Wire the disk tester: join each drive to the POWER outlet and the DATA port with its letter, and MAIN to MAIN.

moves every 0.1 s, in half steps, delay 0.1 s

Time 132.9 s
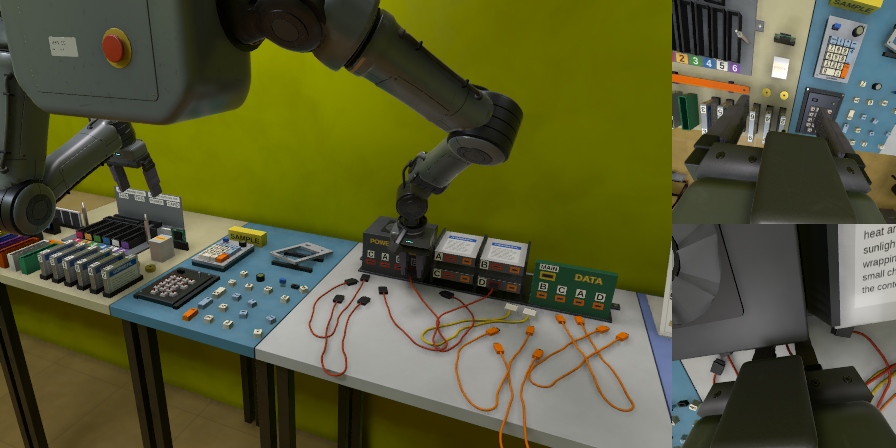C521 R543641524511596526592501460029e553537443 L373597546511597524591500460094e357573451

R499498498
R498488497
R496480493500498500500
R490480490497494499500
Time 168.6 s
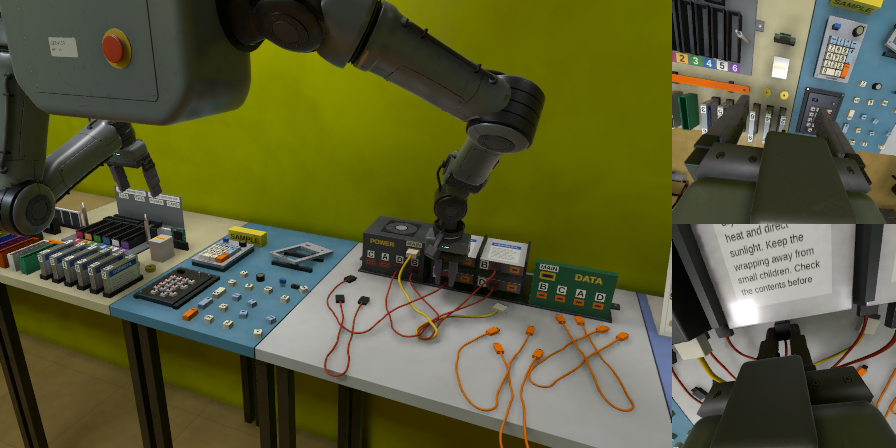C521 R561641512508598519592500461020e558530436 L373597546510597524591500460094e357573451

hold
hold
hold
R501498506499502498500
R504498511
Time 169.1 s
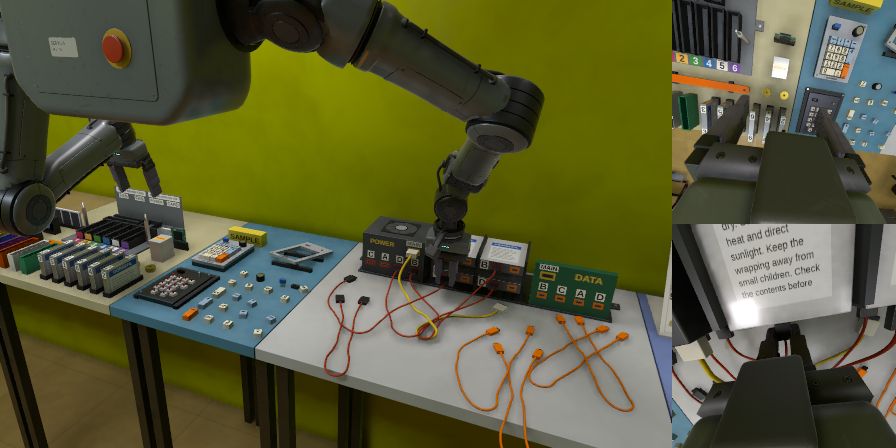C521 R561641512508598519592500460020e558530437 L373597546511597524591500460094e357573451

R507498517502500499500
R510496522
R514492529503500498500
R518488540507502496500
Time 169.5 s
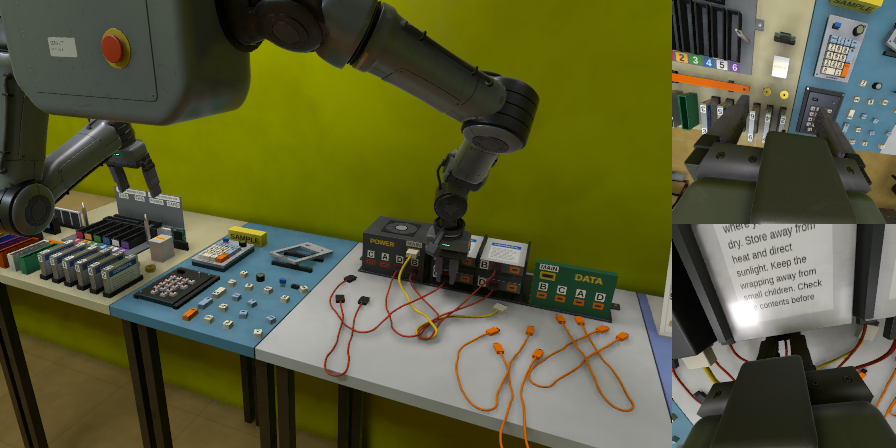C521 R562641514508598518592500461020e557531440 L372597545510597523591500459094e357573451

R521486548511502496500
R521482550511502496500
R522482552
R521484545
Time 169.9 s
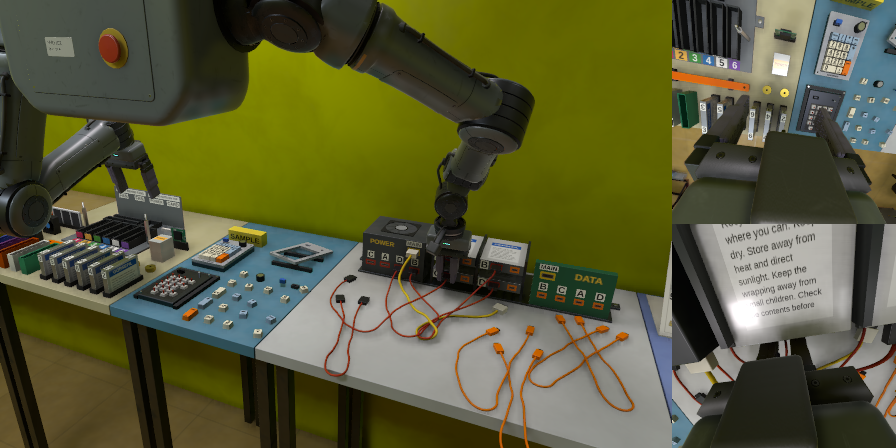C521 R563641515508598517592500460020e556531442 L372598544510597523591500459094e357573451

R510492522510502497500e505494493
R499498498504502500500
R497500495
R497500495
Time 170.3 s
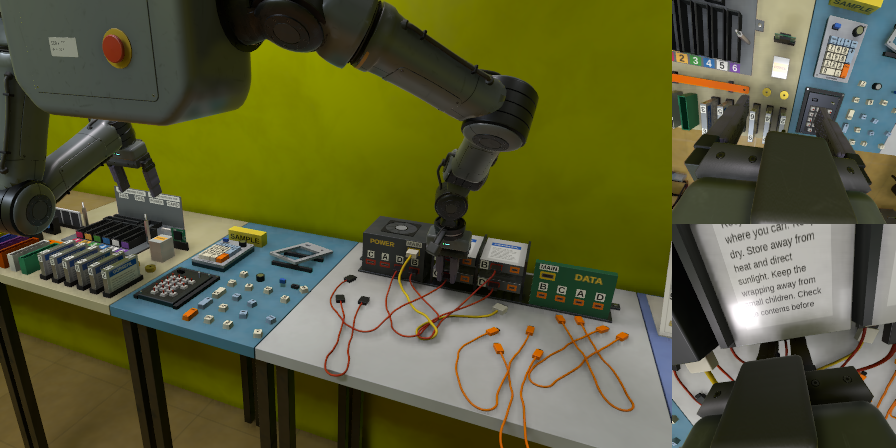C521 R563641515508598519592500460020e557531440 L373597546511597524592500460094e357573451

R496500498500500500500
hold
R497500499
R503496510
R507492521
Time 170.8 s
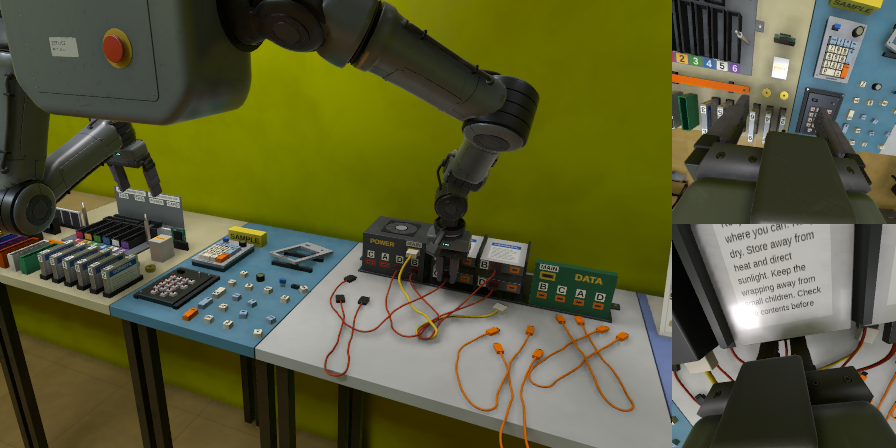C521 R563641515508598519592500460020e557531440 L373597546511597524591500460094e357573451

R505494513
R502498503503502498510
R501498502503502498509
hold
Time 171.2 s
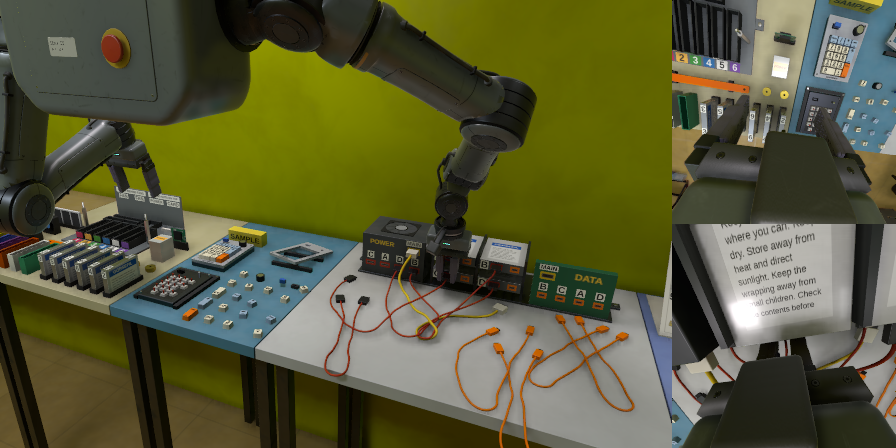C521 R563641515508598518592500460020e557531441 L373597545510597524591500460094e357573451

hold
hold
R500500500
R498500497
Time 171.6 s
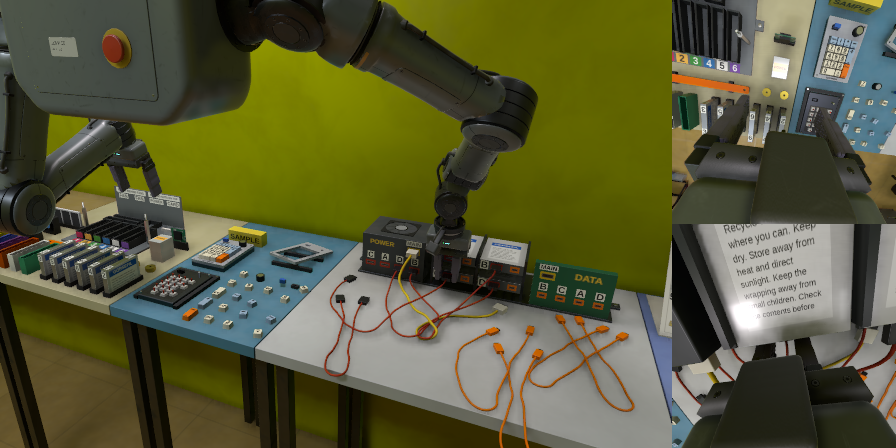C521 R563640516509598519591500459029e557531440 L373597546511597524591500460094e357573451

R497490495
R496472493
R490450494
R482434492
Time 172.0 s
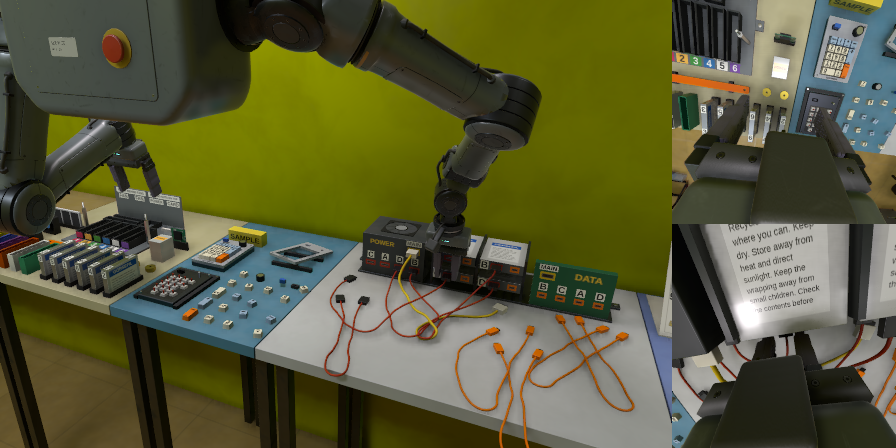C521 R562636515509598519591500459029e559528437 L373597546511597524591500460094e357573451

R468440493498498501500
R454458492
R431478488
R413494485497500502500e499504505
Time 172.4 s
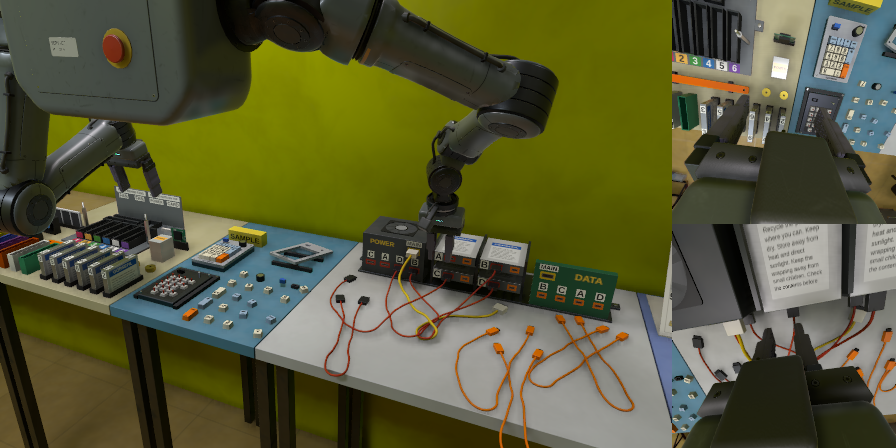C521 R553624513509598519592500460029e561525434 L373597546511597524591500460094e357573451

R401500483e495510515
R397500485497498502500
R395502481497498502500
R395502481497498502500
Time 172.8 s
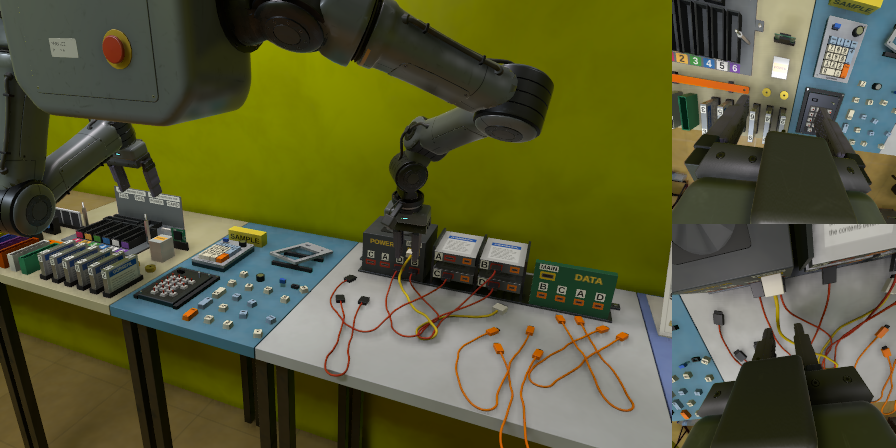C521 R531624509507598517592500461029e559529437 L373597546511597524591500460094e357574451

R396500483497498502500
R399502484497498502500
R410510484
R426520487497500502500e473528534
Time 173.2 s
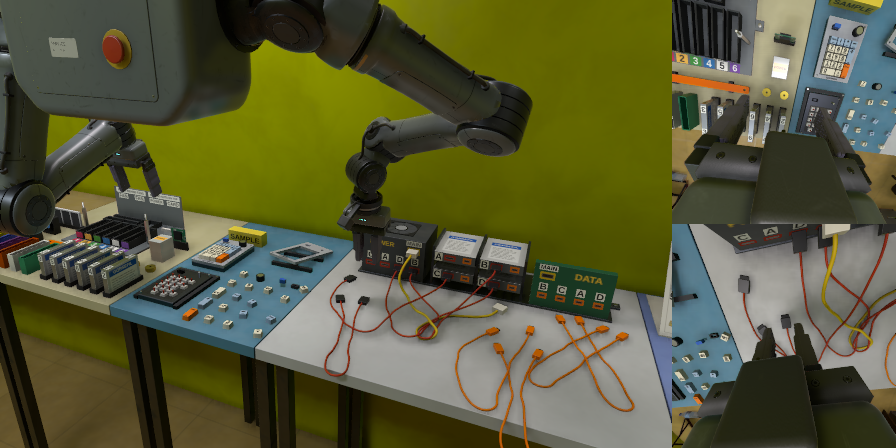C521 R511624506506599515593500462029e555534443 L373597546510597524591500460094e357574451

R448540490e474526524
R468554495
R478550494
R489534497500498500500
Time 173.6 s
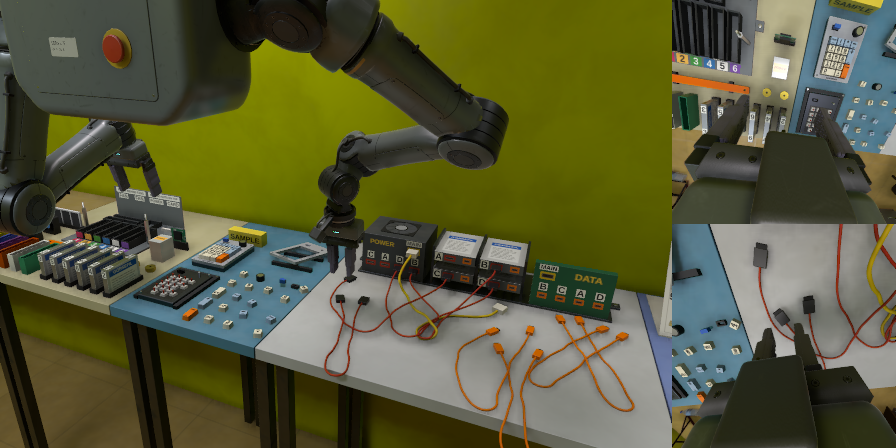C521 R499632504505599513592500462029e549541447 L373597546510597524591500460094e357573451

R497516499
hold
hold
hold
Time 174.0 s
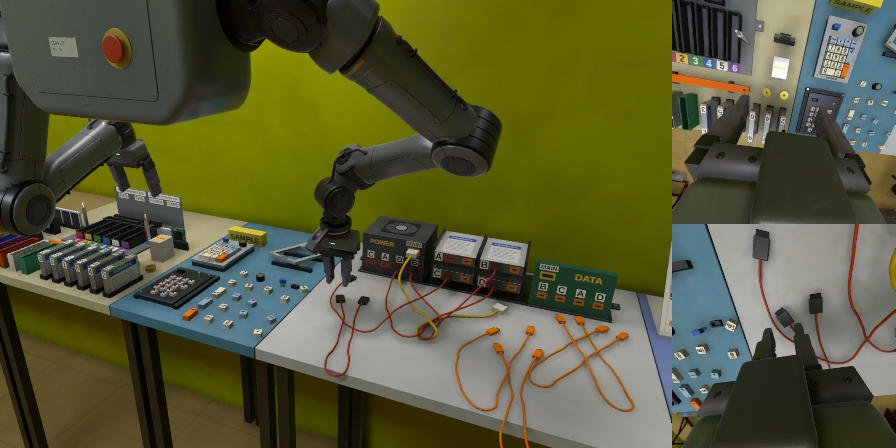C521 R497637503505599513593500463029e547543447 L373597546511597524591500460094e357573451

hold
R501502502500496500497
R501504502498492501500
R501506502498486501500
R501510502497478499500
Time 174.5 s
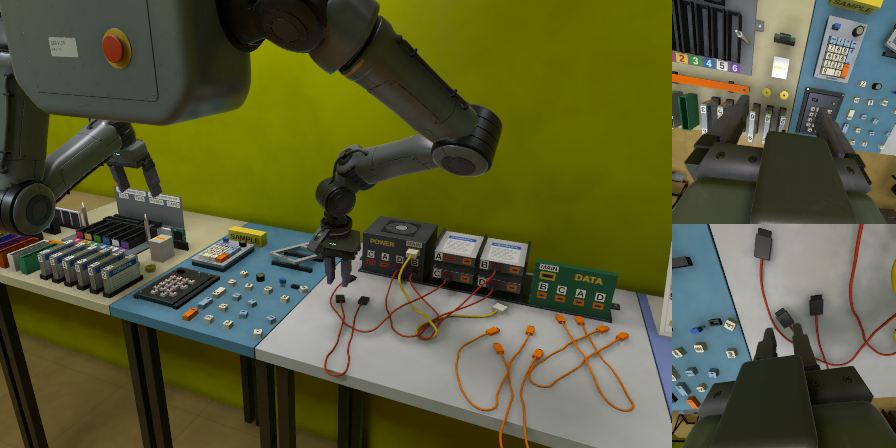C521 R497638504504599513595500469026e547542448 L373597546511597524591500460094e357573451

R503512501496474500500
R503512501497474502500
R504512500498474501500
R504512500497474499500
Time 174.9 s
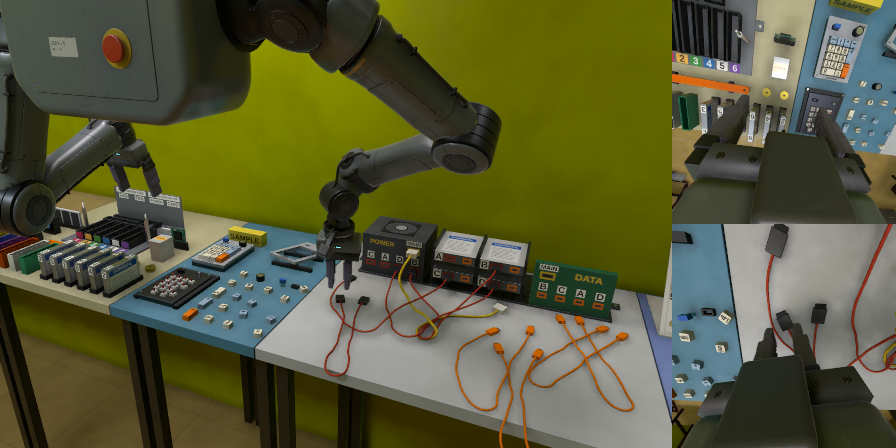C521 R498640504502599511599500486026e547542448 L373597546511597524591500460094e357573451

R503510501497478499500
R501512502498482501500
R503520501498488501500
R502528499498494501500e493504508
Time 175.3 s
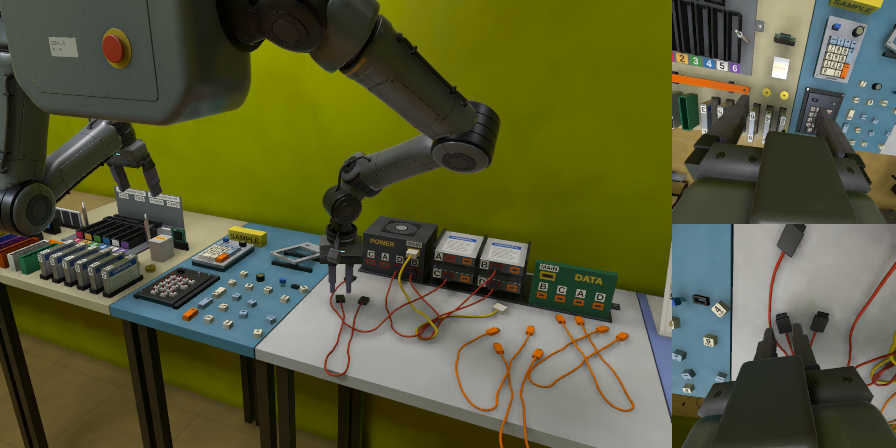C521 R499644504500600509600500503026e547542450 L373597546511597524591500460094e357573451

R497526499
R500520500
R502512499
hold
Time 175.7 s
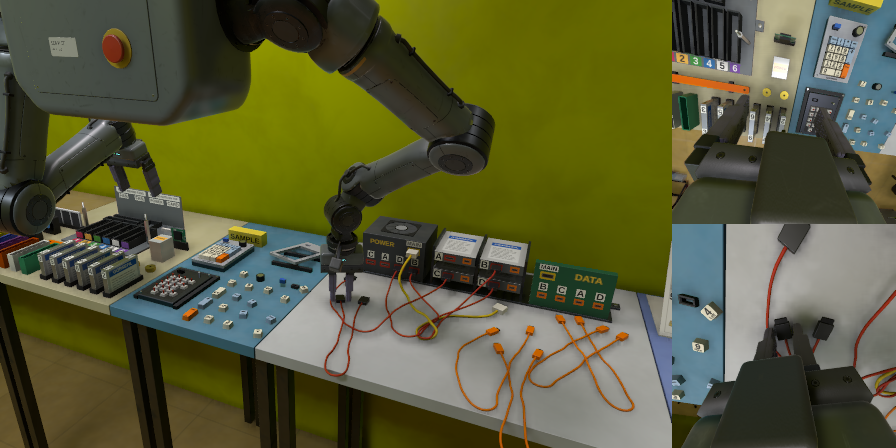C521 R499649504499600508600500503026e546543450 L373597546510597524591500460094e357573451

hold
R498500501500500500474
hold
hold
hold
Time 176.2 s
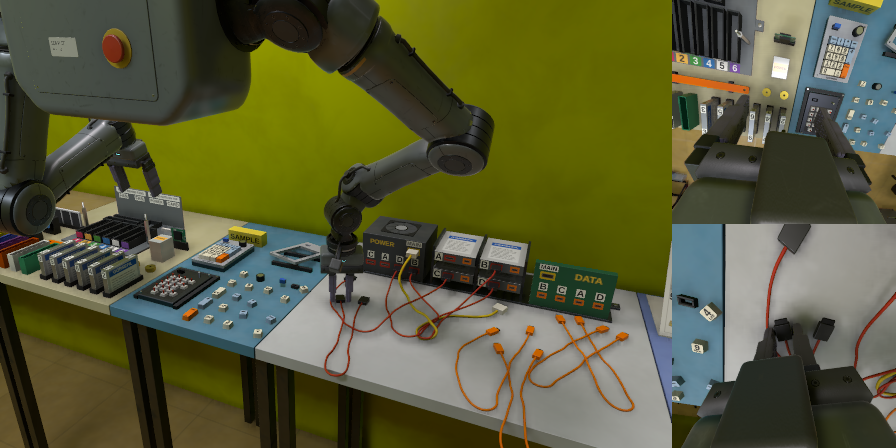C521 R498649504499600508600500503026e546543450 L373597546511597524591500460094e357573451

hold
hold
hold
hold
R500486500
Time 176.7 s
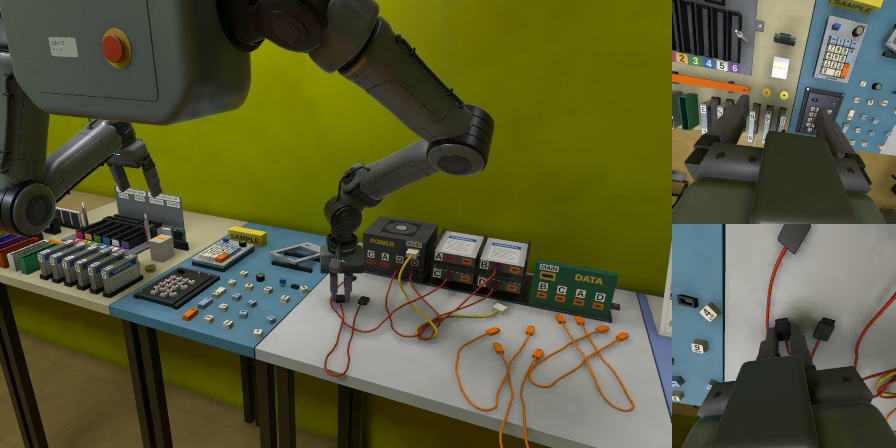C521 R498649504499600508600500503020e546543450 L373597546511597524591500460094e357573451

R503470501
R507446501
R510426501500502500500
R517420502500504500500
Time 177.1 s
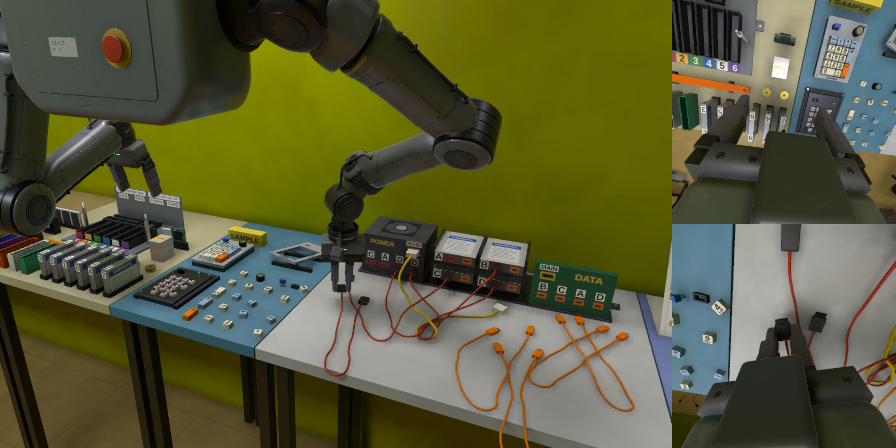C521 R499640504499600509600500503020e548541450 L373597546511597524591500460094e357573451

R527428503499506498500e525462500
R544450505499510498500
R564472507498514501500
R583488508498518501500
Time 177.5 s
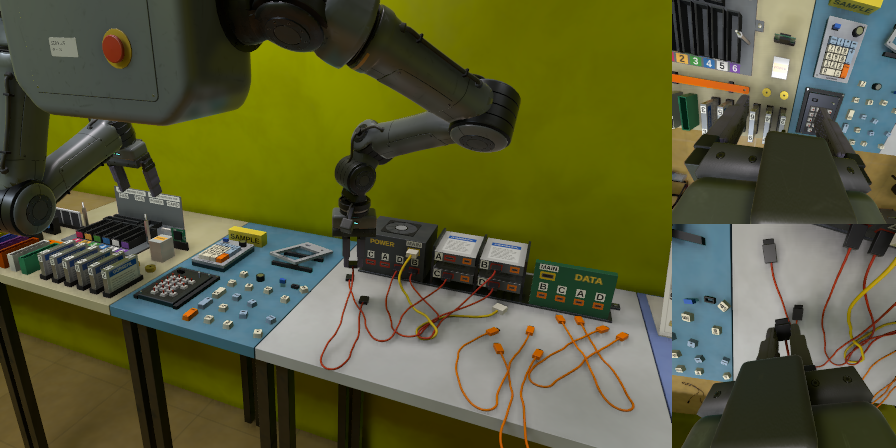C521 R507626505501600509600500497020e554533448 L373597546511597524591500460094e357573451

R597498509500520500500
R604500512502522499500
R604500510502522499500
R604500510500524500500
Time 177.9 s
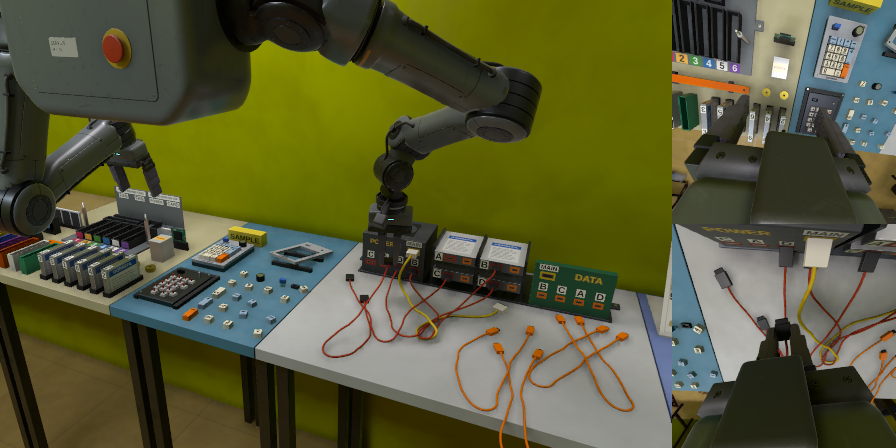C521 R532625507502600509598500479020e559527440 L373597546511597524591500460094e357573451

R603500511500524500500e511478491
R596500512500520500500
R587502511500518500500
R566510506502514499500
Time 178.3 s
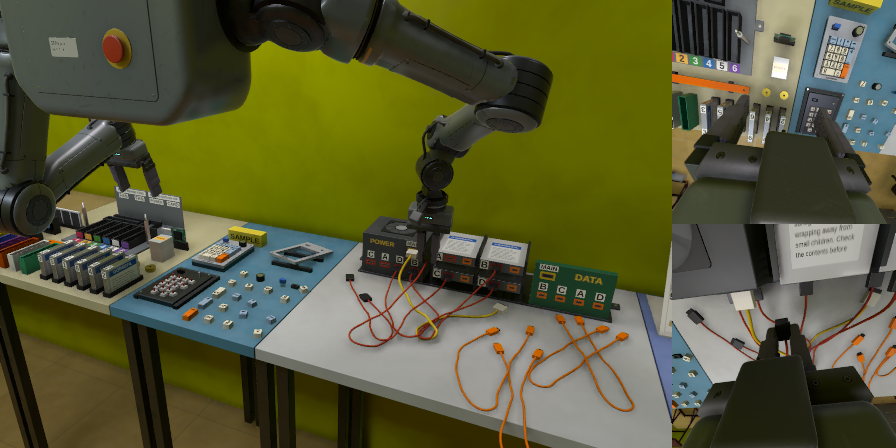C521 R553625509503600508593500463020e560523439 L373597546511597524591500460094e357573451

R547516506
R530516508499502498500
R517510513
R508504509500500500500
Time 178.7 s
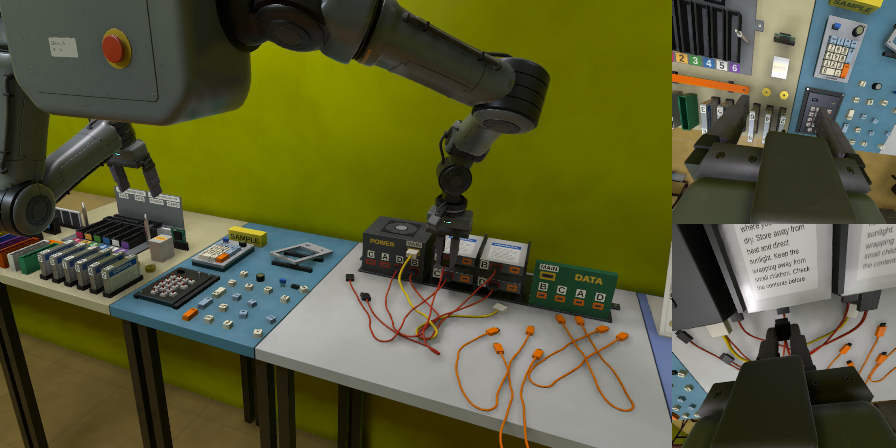C521 R561628511504600508592500460020e560524440 L373597546511597524591500460094e357573451

hold
hold
hold
hold
R501500506
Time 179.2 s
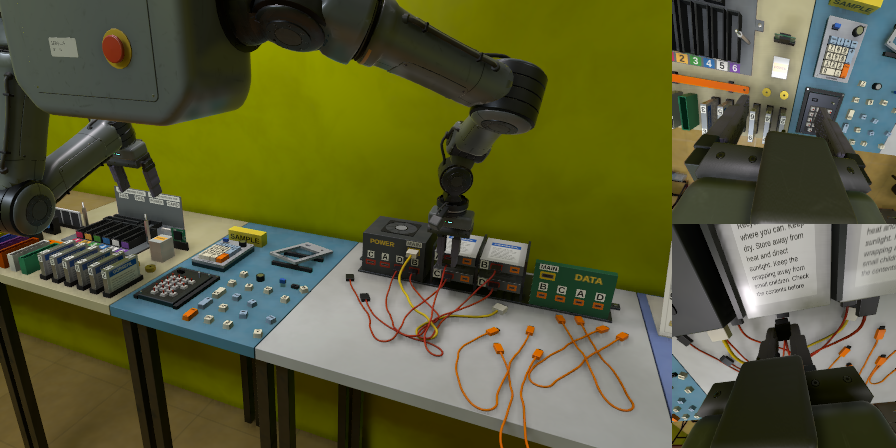C521 R561629512503600508592500460020e560525441 L373597546511597524591500460094e357573451

R505500513
R506498519
R509496520502500499500
R510494526503500498500
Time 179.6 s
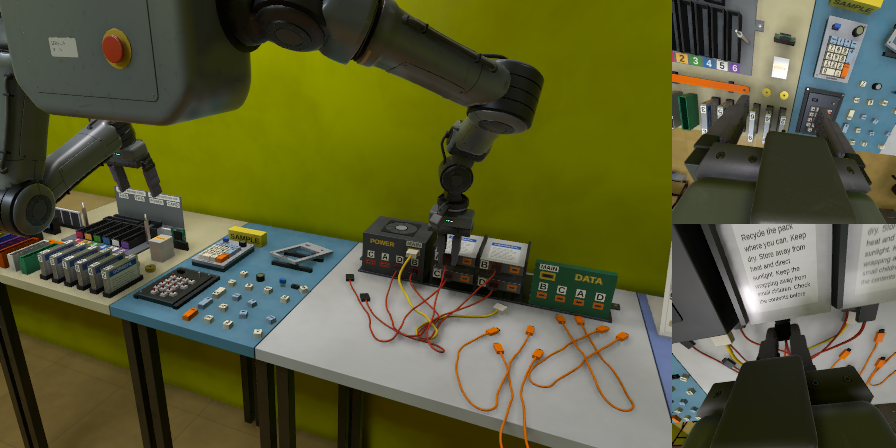C521 R562628514503600508592500460020e559525444 L373597546511597524591500460094e357573451

R516490537508502498500
R518488543510502497500
R520484546
R521484548
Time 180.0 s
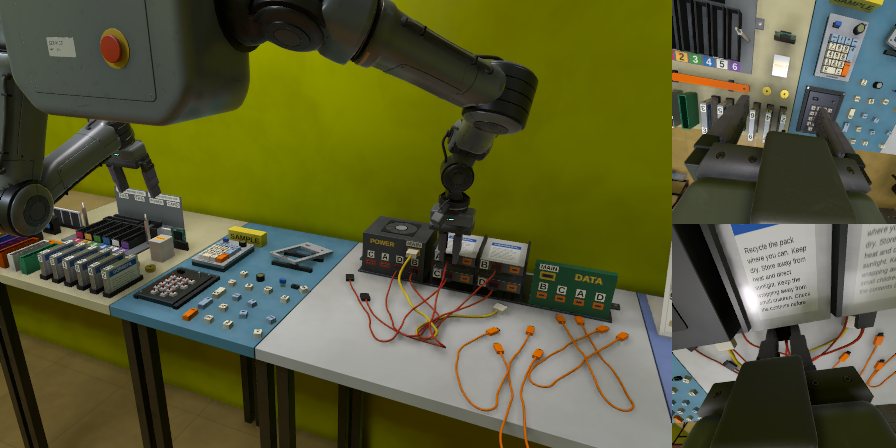C521 R563628516503600508592500460020e558525446 L372597544510597523591500459094e357573451

R519486542
R508494518509502495500
R497500495505502497500
R494502490
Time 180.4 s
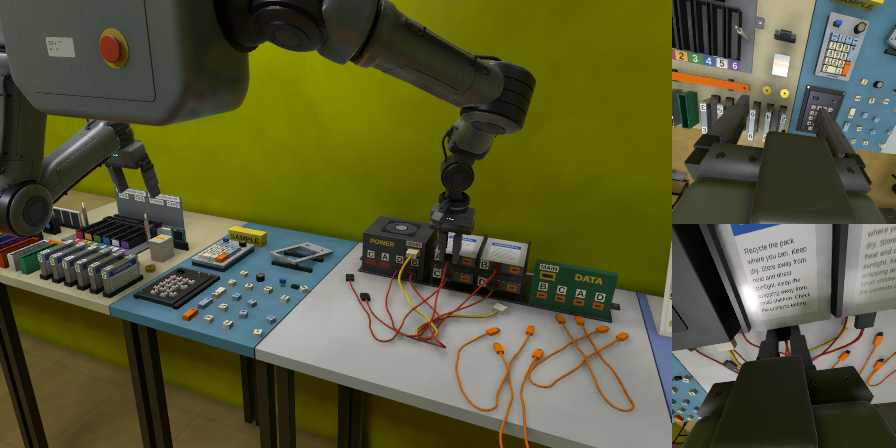C521 R563628516503600507592500460020e558525446 L372597545510597523591500460094e357573451

hold
hold
hold
R497498499
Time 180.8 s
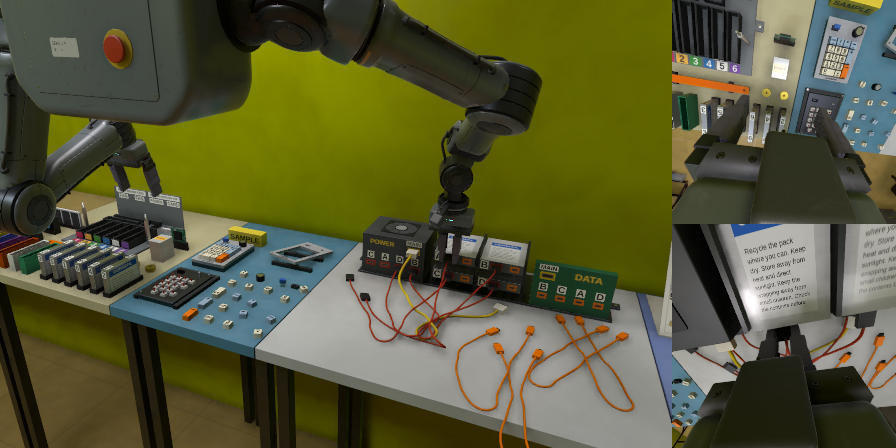C521 R563629516504599509591500459020e559526444 L373597546511597524591500460094e357573451

R502496508500498500500
R506492519503498501500
R512488530506500499500
R516486539
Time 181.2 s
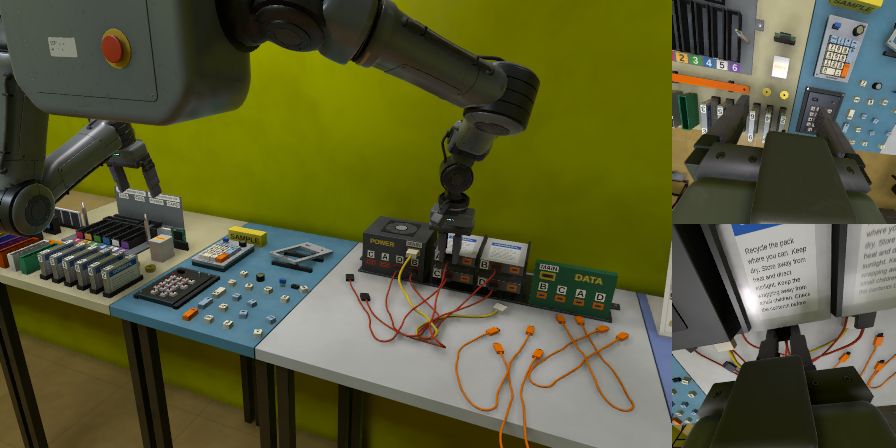C521 R563629516503600508592500460020e558526445 L372597545510597523591500459094e357573451

R519484545510502494500
R520484546
hold
hold
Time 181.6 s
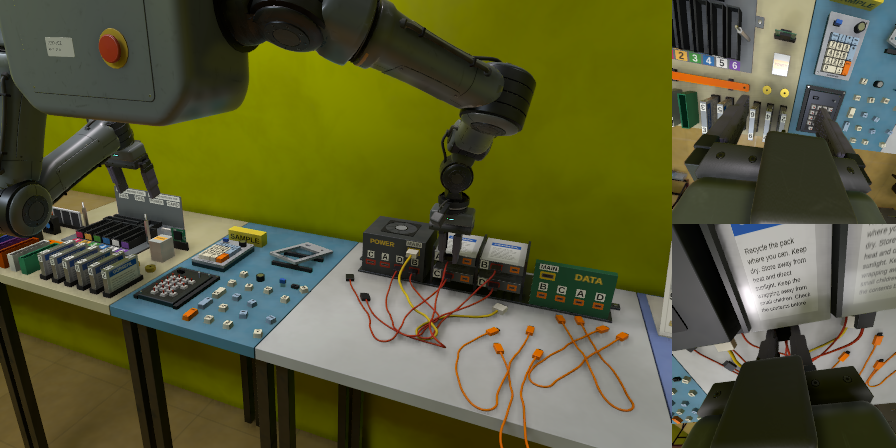C521 R563628516503600507592500460020e557526447 L372598544510597523591500459094e357573451

R509492520508500498500e506492490
R499500498504500500500
R496502493
hold
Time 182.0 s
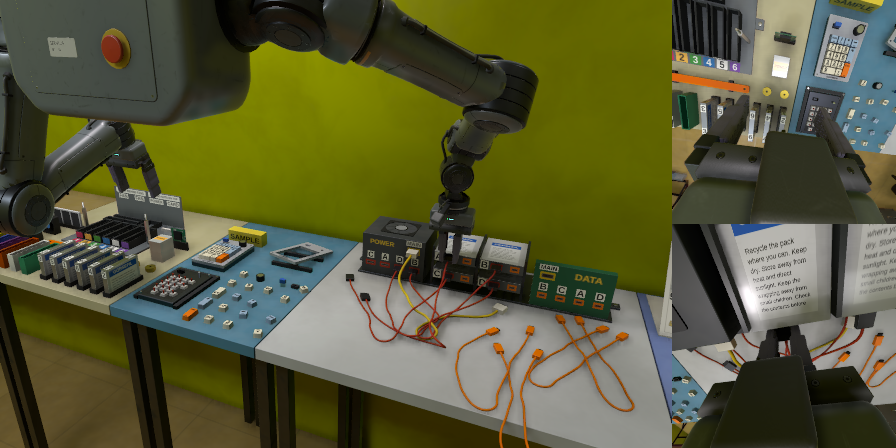C521 R563629516504600508592500460020e559525445 L373597546511597524592500460094e357573451

hold
R495500496498500501500
hold
R496500498
R503496510
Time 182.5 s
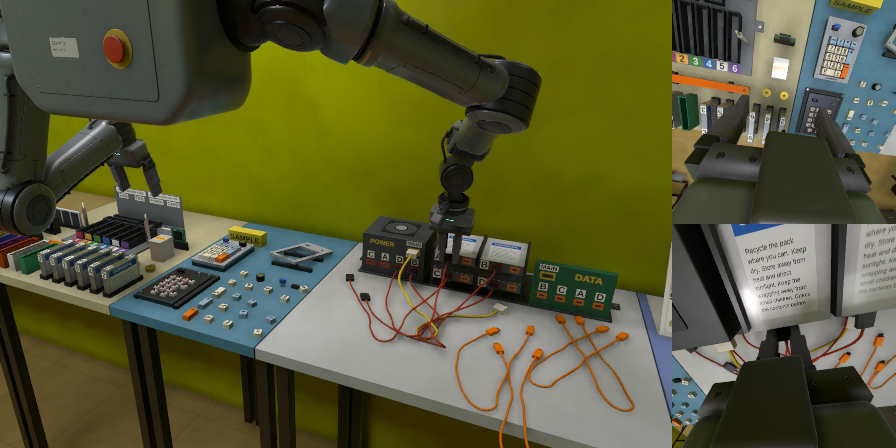C521 R563629516504600509592500460020e558525444 L373597546511597524591500460094e357573451

R506494519
R505496513
R500500504503500498510
R500500500503500498509
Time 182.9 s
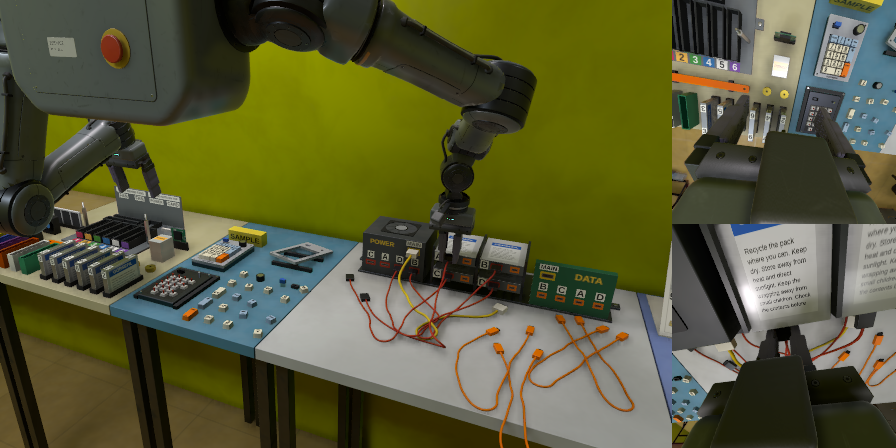C521 R563629516503600507592500460020e558525446 L372597545510597523591500459094e357573451

hold
hold
R499498498
R498490497
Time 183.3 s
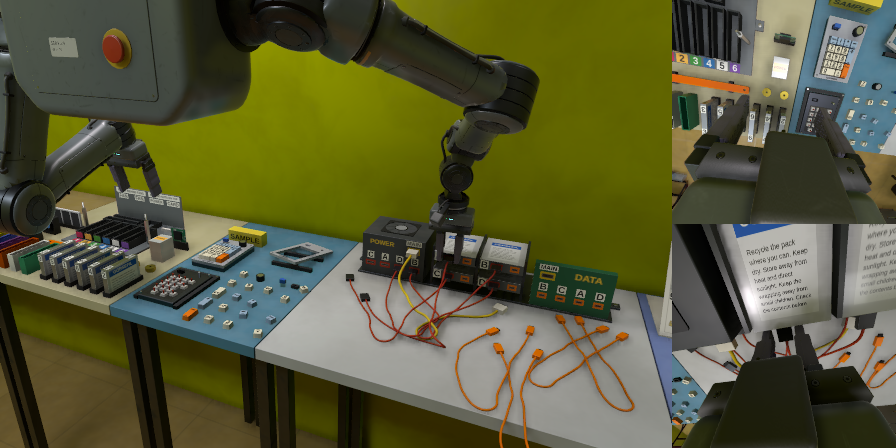C521 R563628516504600508592500460029e558525445 L373597546511597524591500460094e357573451

R492482493
R476480491500494500500
R459486489501488502500
R437494485503480501500
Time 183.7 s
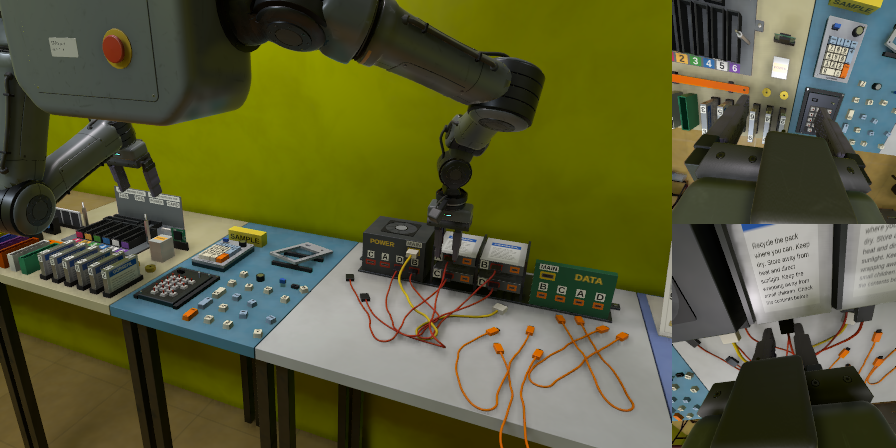C521 R560625515504600509592500462029e559524443 L373597546511597524591500460094e357573451

R414498482502474499500
R403500479502470499500
R401500480503468501500e500502496
R401500480503470501500
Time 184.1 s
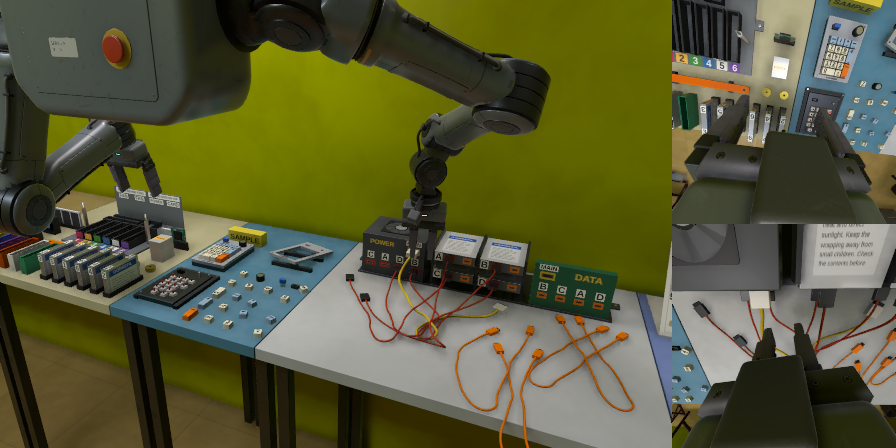C521 R543624511502599511598500480029e560525439 L373597546511597524591500460094e357573451

R403502484503470501500
R416512486503474501500
R433522487502480499500
R451540491502486499500
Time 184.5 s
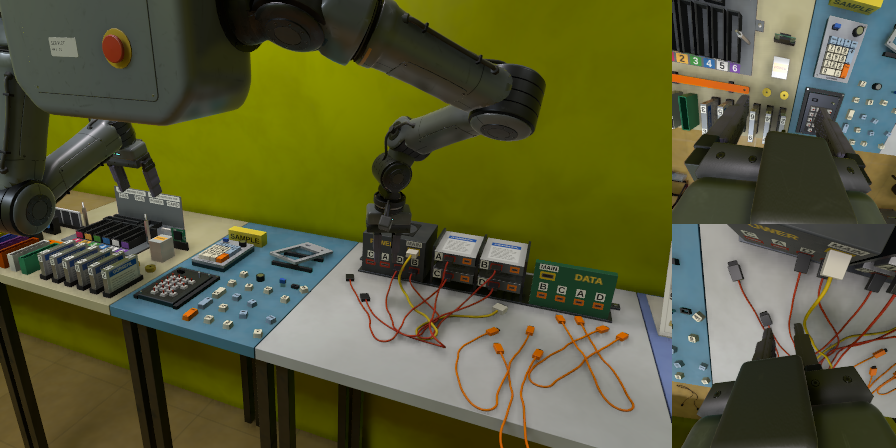C521 R520626507499599513600500504029e558529441 L373597546510597524591500460094e357573451

R468554493500490500500
R481548495500494500500
R490532499
R497514499501498502500
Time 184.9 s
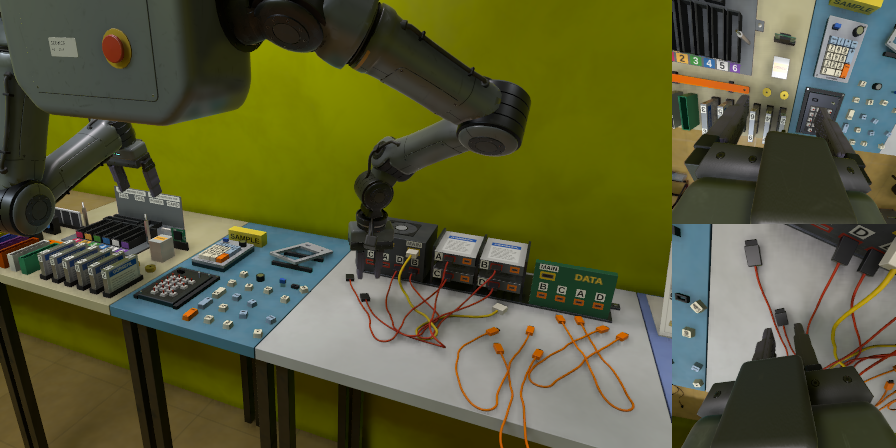C521 R514636506499599514599500511029e555534442 L373597546510597524591500460094e357573451

hold
R502500499500500500500
hold
hold
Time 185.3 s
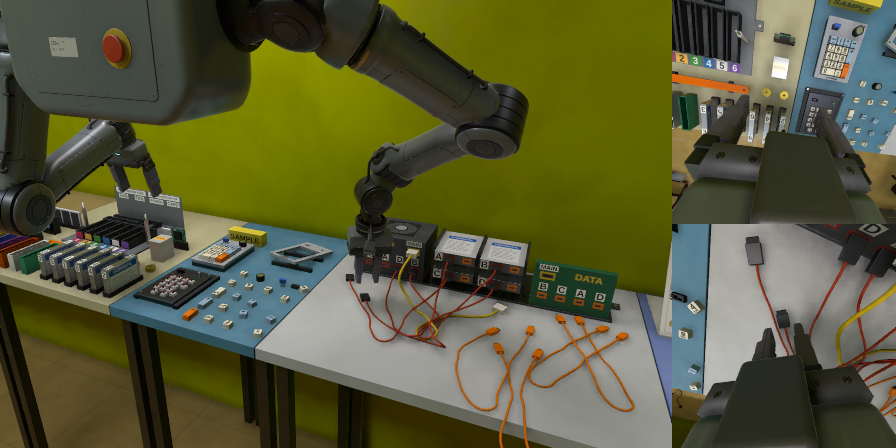C521 R514637506498599514599500511029e555534442 L373597546511597524591500460094e357573451

R500512500497498499497
R501524497495498499500
R498540497493498499500e485514522
R499548498493496499500
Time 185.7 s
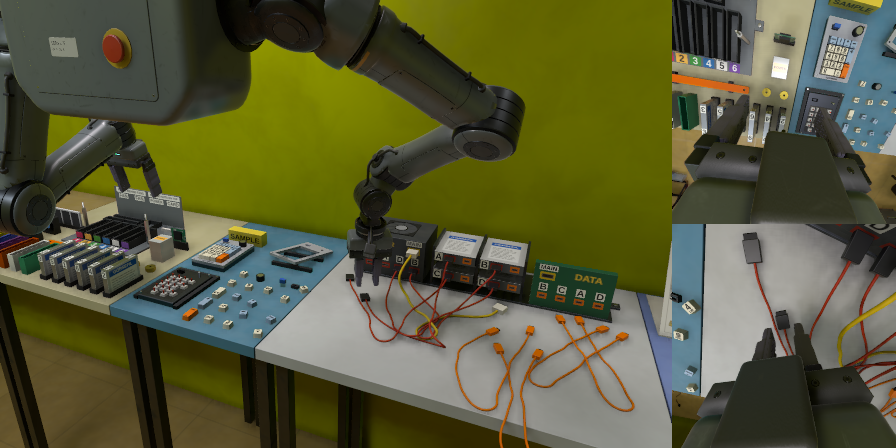C521 R514641505499599511599500512029e553536445 L373597546511597524591500460094e357573451

R500540500
R499526498
R500512500
hold
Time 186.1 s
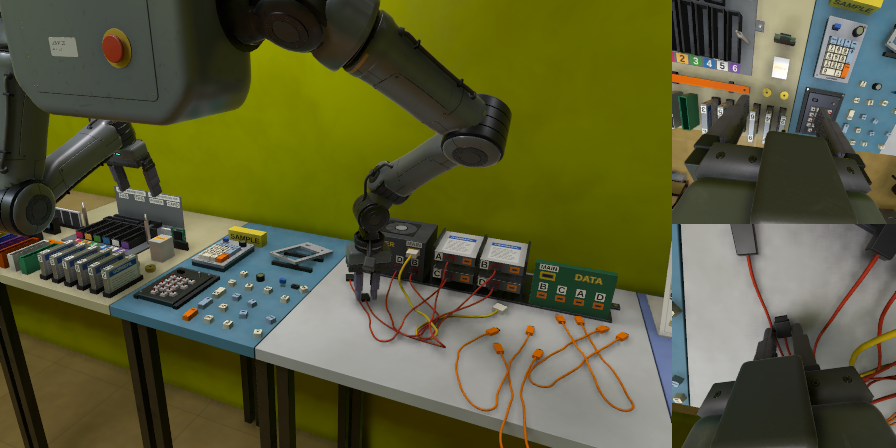C521 R513649505499600508599500514026e550539446 L373597546510597524591500460094e357573451

hold
R499498498500500500474
hold
R500500500
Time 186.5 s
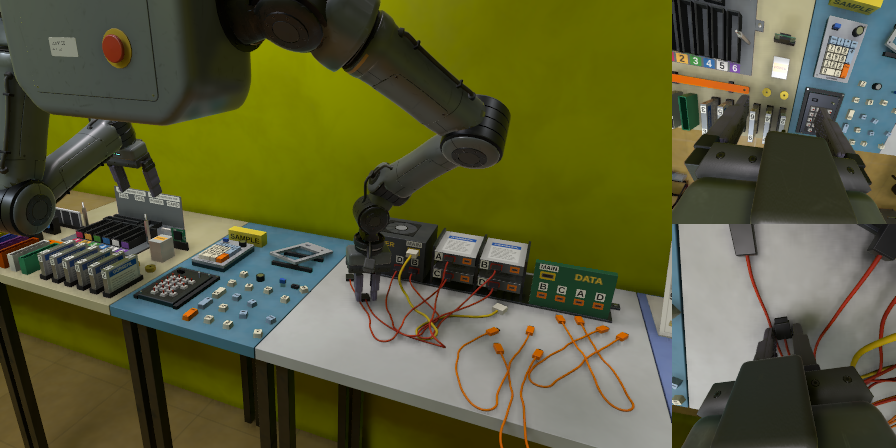C521 R513649505499600509599500514026e550539446 L373597546511597524591500460094e357573451

hold
hold
hold
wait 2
R501488502
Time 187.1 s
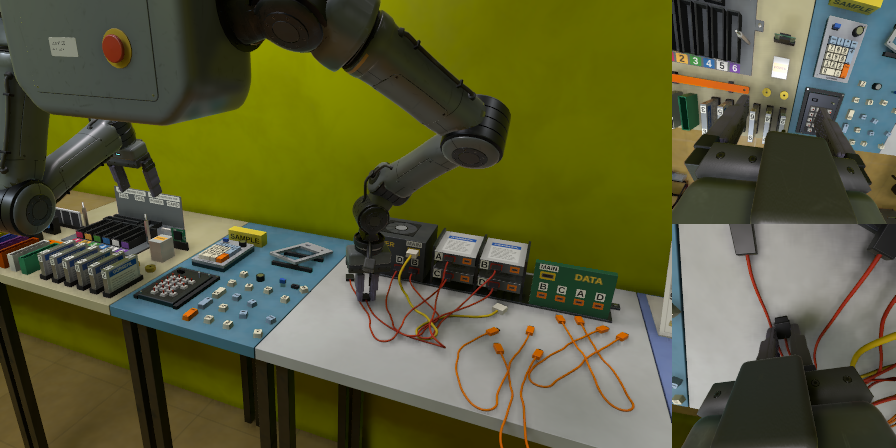C521 R513649505499600509599500514020e550539446 L373597546511597524591500460094e357573451

R502472503500502500500
R505458509500508500500
R507452517500512500500
R510464522500516500500
